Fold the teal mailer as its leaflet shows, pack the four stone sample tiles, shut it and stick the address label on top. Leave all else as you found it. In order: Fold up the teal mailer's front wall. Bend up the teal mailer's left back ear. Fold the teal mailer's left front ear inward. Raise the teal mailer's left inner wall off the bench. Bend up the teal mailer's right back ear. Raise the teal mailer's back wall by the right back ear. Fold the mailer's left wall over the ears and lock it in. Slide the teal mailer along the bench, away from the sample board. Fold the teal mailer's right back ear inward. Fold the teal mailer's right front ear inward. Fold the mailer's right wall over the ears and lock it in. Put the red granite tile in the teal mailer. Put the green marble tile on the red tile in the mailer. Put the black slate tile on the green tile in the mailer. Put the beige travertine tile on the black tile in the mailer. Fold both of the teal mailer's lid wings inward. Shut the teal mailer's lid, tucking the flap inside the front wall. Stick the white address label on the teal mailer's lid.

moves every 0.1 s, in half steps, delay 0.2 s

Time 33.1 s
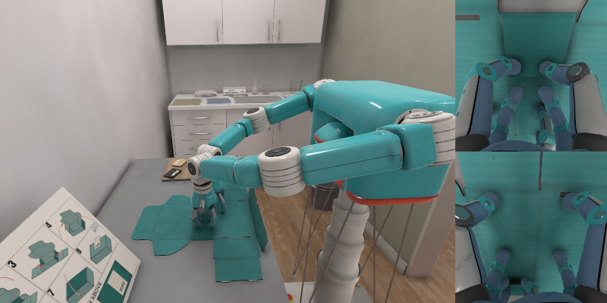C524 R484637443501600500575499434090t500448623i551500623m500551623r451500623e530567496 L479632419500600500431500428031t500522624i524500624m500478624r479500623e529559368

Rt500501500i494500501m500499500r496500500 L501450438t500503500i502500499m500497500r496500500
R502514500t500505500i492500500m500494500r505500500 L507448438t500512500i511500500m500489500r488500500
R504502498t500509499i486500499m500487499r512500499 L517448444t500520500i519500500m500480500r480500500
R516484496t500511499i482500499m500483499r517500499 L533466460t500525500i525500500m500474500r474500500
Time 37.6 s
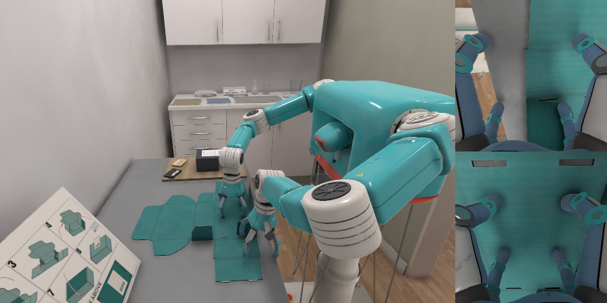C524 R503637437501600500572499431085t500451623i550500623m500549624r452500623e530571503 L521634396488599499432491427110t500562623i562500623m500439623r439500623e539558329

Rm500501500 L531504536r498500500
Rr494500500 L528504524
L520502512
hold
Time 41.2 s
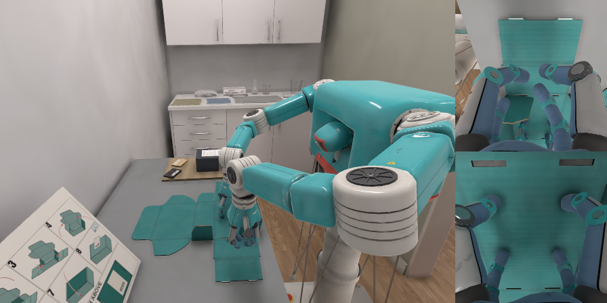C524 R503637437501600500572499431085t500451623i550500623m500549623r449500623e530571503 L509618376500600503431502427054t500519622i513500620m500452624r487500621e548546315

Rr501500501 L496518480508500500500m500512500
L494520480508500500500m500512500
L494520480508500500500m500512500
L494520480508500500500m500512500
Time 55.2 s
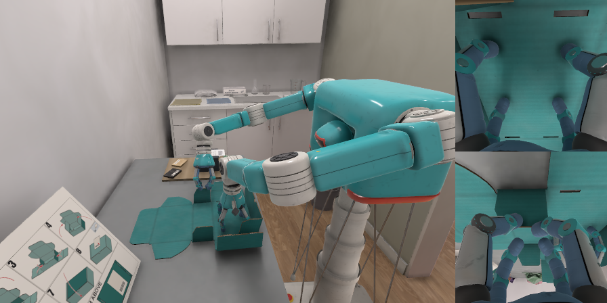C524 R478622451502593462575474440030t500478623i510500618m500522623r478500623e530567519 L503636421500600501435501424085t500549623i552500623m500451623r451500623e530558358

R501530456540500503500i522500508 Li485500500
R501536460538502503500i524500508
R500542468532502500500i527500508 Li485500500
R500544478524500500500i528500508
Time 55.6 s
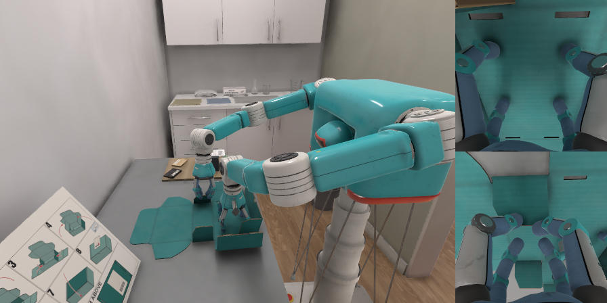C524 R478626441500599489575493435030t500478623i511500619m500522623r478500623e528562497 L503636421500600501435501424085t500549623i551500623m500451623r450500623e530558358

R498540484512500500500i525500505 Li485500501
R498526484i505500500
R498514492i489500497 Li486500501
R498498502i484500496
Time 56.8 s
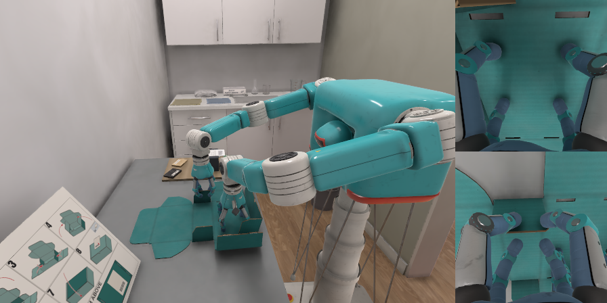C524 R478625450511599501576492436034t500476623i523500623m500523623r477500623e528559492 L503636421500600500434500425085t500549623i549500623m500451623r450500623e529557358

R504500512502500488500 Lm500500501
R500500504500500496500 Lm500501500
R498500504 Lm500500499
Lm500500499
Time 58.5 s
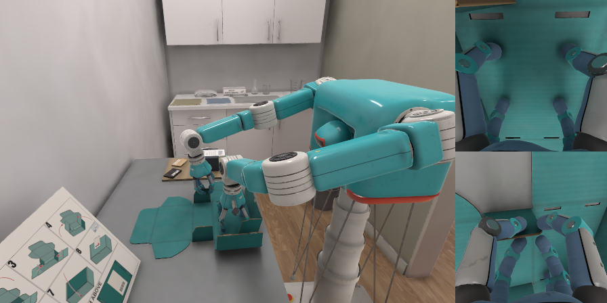C524 R479625453522598502575484436017t500485623i517500623m500515623r485500623e534556475 L503636421501600500434501425085t500549623i549500623m500450623r450500623e529558358

Rt500506500i495500500m500494500r505500500 Lm500501500
Rt500506500i495500500m500494500r506500500
Rt500501499i495500500m500499499r506500499
Rt500500499i495500500m500499499r501500499
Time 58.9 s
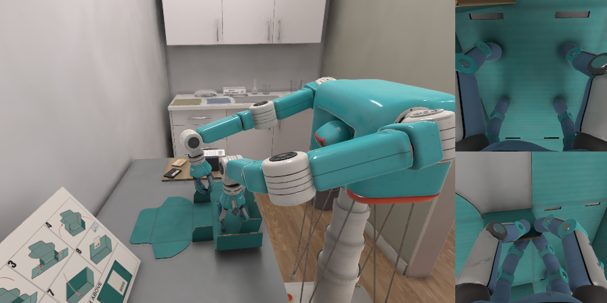C524 R479625453522598502575485436006t500490624i513500623m500510624r490500624e534556475 L503636421501600500434500425085t500549623i549500623m500450623r450500623e529558358

Ri497500500
Rt500510496i492500495m500488494r511500494
Rt500516492i483500489m500479488r521500488
R496500500t500520488i477500483m500473482r527500482
R492502498500500504500e477512558 Lr497500502
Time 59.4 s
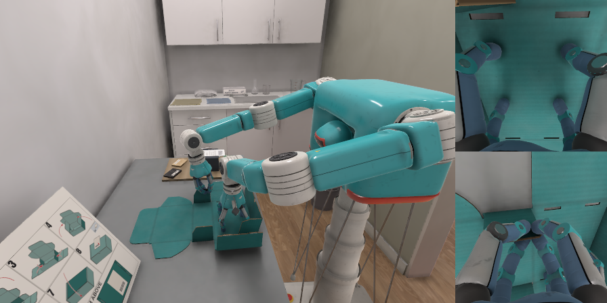C524 R479625453522598502575484436004t500491624i509500623m500509623r491500623e534556475 L503636421500600500434500425085t500549623i549500623m500450623r450500623e529557358

R494502498500498510500i479500485m500475483r524500483e466516600
R504504502500498512500
R510506504498500512500
R510508502498500512500
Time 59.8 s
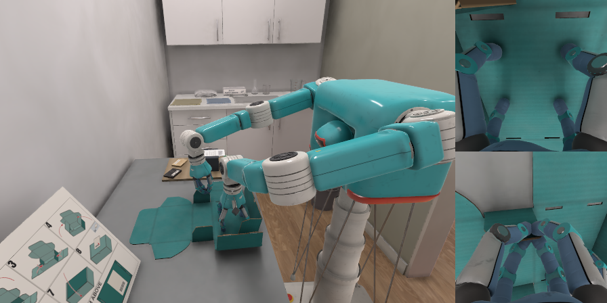C524 R478625453517599502576488436001t500493623i508500622m500507623r493500623e528558491 L503636422500600500435500424085t500549623i549500623m500451623r449500623e529557358

R512508502498500512500 Li487500500r499500501
R516508502498500522500e501520570
R524508504498500532500e503520584 Lr500500501
R530510506495500536500
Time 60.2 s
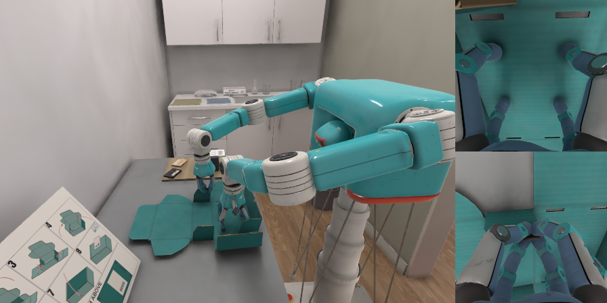C524 R480625453506600501577496437001t500493623i508500622m500507623r493500623e527560505 L503636422500600500435500424085t500549623i549500623m500451623r449500623e529557358

R534512505496500532500 Li488500501
R536514505496500524500 Lr501500501
R538516505498500516500 Lm500500501
R536520505
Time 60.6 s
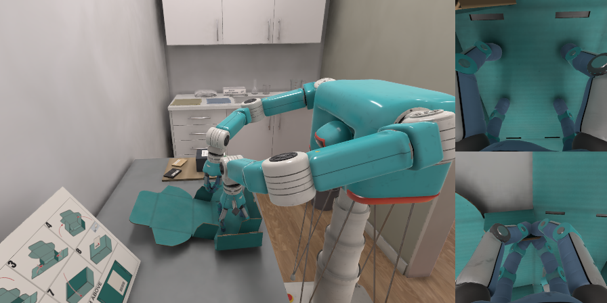C524 R485625454481598498576514437001t500493623i508500622m500507623r493500623e528562519 L503636422500600500435500424085t500549623i549500623m500451623r449500623e529558358

R532522502500502496500 Lr501500501
R528522498500508488500
R522522494498516484500 Lr502500501
R516520488496526484500 Lm500499500
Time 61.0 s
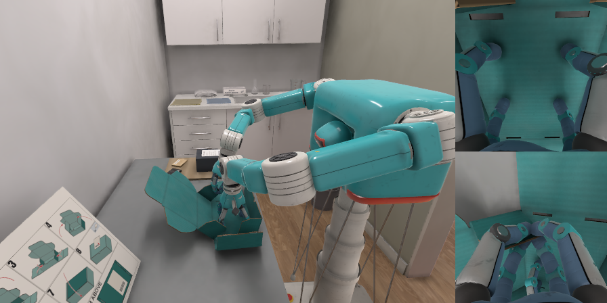C524 R491628454476597498574517435001t500493623i508500622m500507624r493500623e529564522 L503636422500600501435501424085t500549623i549500623m500451623r449500623e529558358

R512518486496534486500
R510516484496536486500t500516490m499475482
R508516484494538488500
R508516484494536488500 Lr503500501
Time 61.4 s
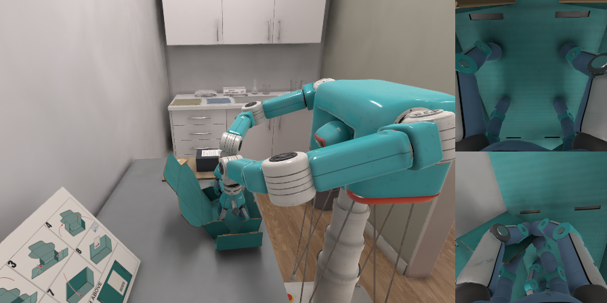C524 R494630452483599499561510421000t500494623i508500622m500508624r492500623e530567517 L503636422500600501435501424085t500549623i549500623m500451623r450500623e529558358

R508516486494532488500i478500484m499475481
R508518488496526488500
R508520490496520490500
R506520492498514492500 Lr503500501
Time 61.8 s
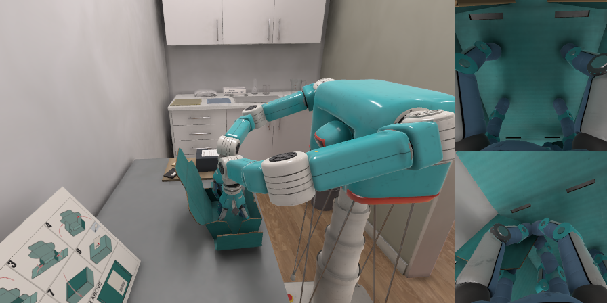C524 R494632449489599500541504409000t500494622i508500622m500508624r492500623e530569513 L503636422500600500434500424085t500549623i549500623m500451623r450500623e529558358

R506520494498512492500m499474481
R504522494498512492500 Lr504500501
R504522494498510492500m499474481
R504518498498506494500i479501485m499474481r524501484
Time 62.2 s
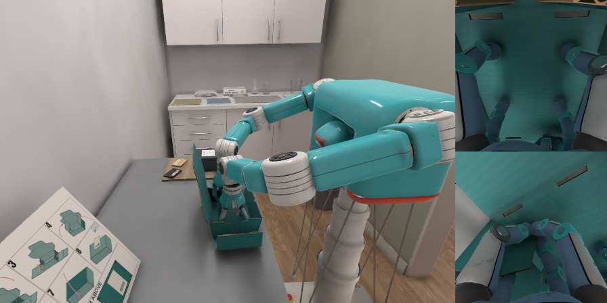C524 R495634447493600500531502405000t500494623i508500622m500508624r492500623e531571511 L503636422500600500434500424085t500549623i549500623m500451623r450500623e529558358

Ri479501485m499474481
Ri479501485m499474481
R502510498t499515491i479501485m499474481 Lr505500501
Ri479501485m498474481 L502516498t500497500i491500500m500502500r505500500
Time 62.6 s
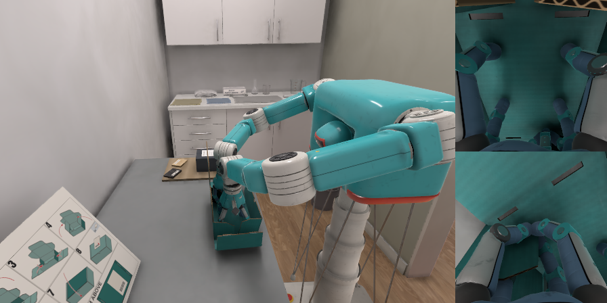C524 R495636447494600500527502404000t500494623i508500622m500507624r493500623e531572510 L503636422500600500434500424085t500549623i549500623m500451623r450500623e529558358

Ri479501485m498474481r523501485 L502476498t500496500m500507500r508500500
Rt499515491i479501485m498474481r523501485 L502430498t500489499i482500498m500517498r517500498
Rt499515491i479501485m498474480r523501485 L500394494502500502500t500482497i477500495m500527495r526500495
Rt499515491i479501485m498474480r523501485 L504392484504500502500t500505500i509500500m500493500r493500500e499430466
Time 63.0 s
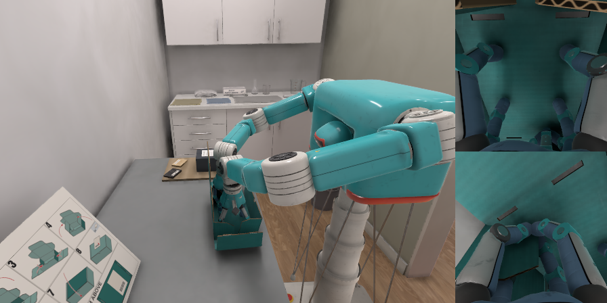C524 R495636447495600500527501404001t500493623i508500622m500507624r493500623e531572510 L503632421501600500434500425079t500546623i543500623m500454623r455500623e529554356

Rt499515491i479501485m498474480r523501485 L505406460510498500500t500513501i518500502m500483502r484500502e511442436
Rt499515491i479501485m498474480r523501485 L507424438516496500500t500504501i510500502m500491502r491500502
Rt499515491i479501485m498474480r523501485 L511444414520496502500t500504500i508500500m500492500r493500500
Rt499515491i479501485m498474480r523501485 L512460400520496502500t500510500i511500500m500489500r489500500
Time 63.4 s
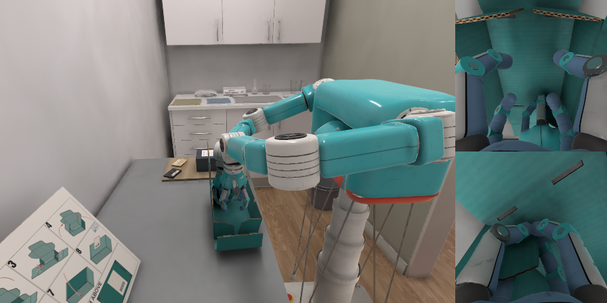C524 R495636447495600500527501404001t500493623i508500622m500507624r493500623e531571510 L504611416499600505435504424079t500547623i545500623m500455624r455500623e531542343

Rt499515491i479501485m498474480r523501485 L510478392516496500500t500515500i515500500m500485500r485500500
Rt499515491i479501485m498474480r523501485 L508490388512498500500t500511500
Rt499515491i479501485m498474480r523501485 L508498388508500500500
Rt499515491i479501485m498474480r523501485 L508502388506500500500
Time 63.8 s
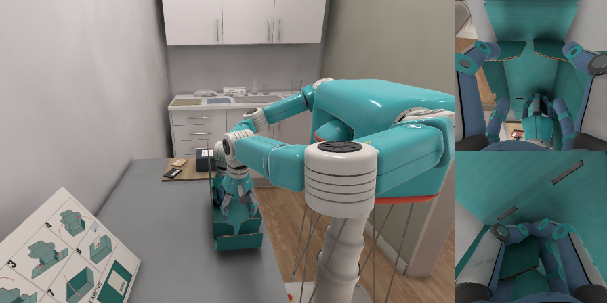C524 R495636447495600500527501404001t500493623i508500622m500507624r493500623e531572510 L506604394498598519437513423099t500557623i556500624m500444624r444500624e545539319

Rt499515491i479501485m498473480r523501485 L508508394504500500500
Rt499515491i479501484m498473479r523501485 L507514404504500500500
Rt499515491i479501484m498473479r523501485 L507526424504500500500
Rt499515491i479501484m498473479r523501485 L505540446504500500500
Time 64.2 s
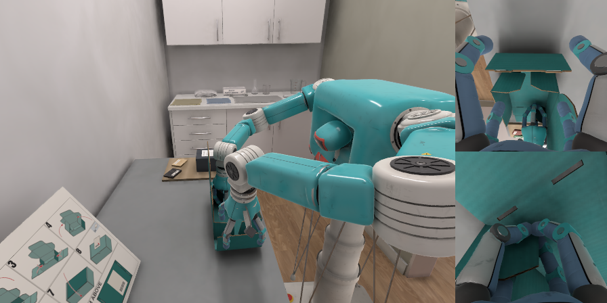C524 R495636447495600500527501404001t500493623i508500622m500507624r493500623e531572510 L507605371497597523437517424105t500559623i559500623m500441623r441500623e560538305

Rt499515491i479501484m498473479r523501485 L504556472e508516494
Rt499515491i479501485m498473479r523501485 L504568492
Rt499515491i479501485m498473479r523501485 L504572506498500500500
Rt499515491i479501485m498473479r523502485 L504574514496500500500
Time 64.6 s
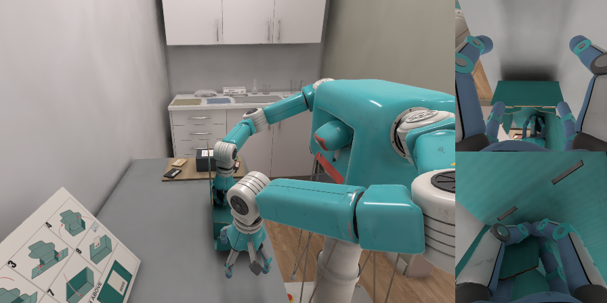C524 R495636447495600500527501404001t500493623i508500622m500507624r493500623e531572510 L508615361497597526437519424105t500559623i559500623m500441623r441500623e563542303

Rt499515491i479501484m498473478r523502485 L502564522488500500500
Rt499515491i479502484m497473478r522502485 L500550528478500498500
Rt499515491i479502484m497473478r522502485 L497534536472500498500
Rt499515492i479502485m497473479r522502486 L495524538472500498500
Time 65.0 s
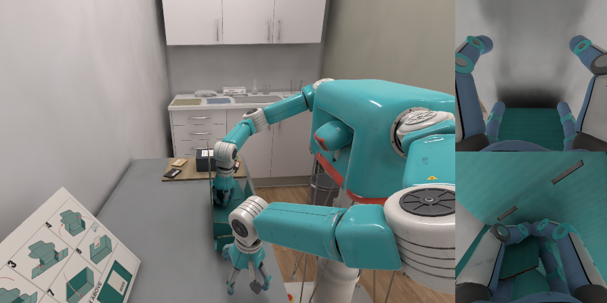C524 R495636447495600500527501404001t500493623i508500622m500507624r493500623e531572510 L509631364498598520437514423105t500559623i559500623m500441623r441500623e556549308

Rt499515492i479502485m497473479r522502486 L495510534
Rt499515491i479502484m497473478r522502485 L498500530500500500500t500498500i499500500r501500500
Rt499515491i479502485m497473479r522502486 L498490522518500502500t500499500m500501500
Rt499515491i479502485m497473479r522502486 L498484516532500504500t500498500i498500500m500502500r502500500
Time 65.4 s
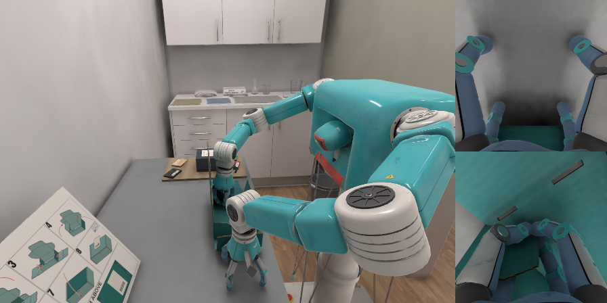C524 R495636447495600500527501404001t500493623i508500622m500507624r493500623e531571510 L508635371499600505437503422105t500559623i559500623m500441623r441500623e549552316

Rt499515491i479502485m497473479r522502486 L498484514538500505500t500495501i494500501m500506501r506500501
Rt499515491i479502485m497473479r522502486 L498486516538500505500t500489500i485500501m500514501r514500501
Rt499515491i479502485m497473479r522502486 L498488518538500505500t500481499i473500499m500526499r527500499
Rt499515491i479502485m497473478r522502486 L498488522540500505500t500480498i472500497m500527497r528500497
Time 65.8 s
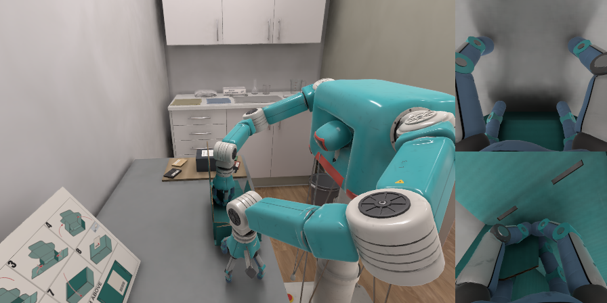C524 R495636447495600500527501404001t500493623i508500622m500507624r493500623e531572510 L508632376497596528437520425097t500555624i556500624m500445624r444500624e555554310

Rt499515491i479502485m497473478r522502486 L498488524540500505500t500483497i475500494m500525494r525500494
Rt499515491i479502485m497473478r522502486 L498488528538500505500t500510500i514500500m500484499r486500500
Rt499515491i479502485m497473478r522502486 L496488530538500505500m500473501
Rt499515491i479502485m497473478r522502486 L495486534538500505500t500503501i510500502m500480502r490500502
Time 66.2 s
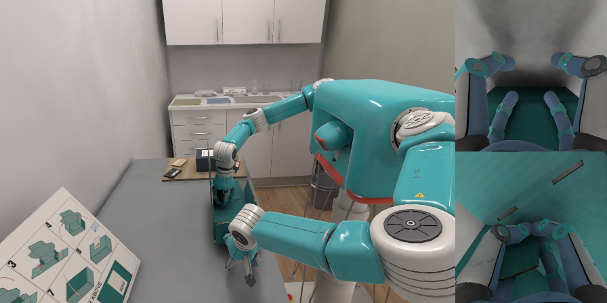C524 R495636447495600500527501404001t500493623i508500622m500507624r493500623e531572510 L507630382494584554436538433046t500534622i526500621m500474621r473500621e561559306

Rt499515491i479502485m497473478r522502486 L495482536534500505500t500502500i507500500m500482499r492500500
Rt499515491i479502485m497473478r522502486 L493476540528500502500
Rt499515491i479502485m497473478r522502486 L491470542520500502500r496500500
Rt499515491i479502485m497472478r522502486 L489466544516500502500m500494499
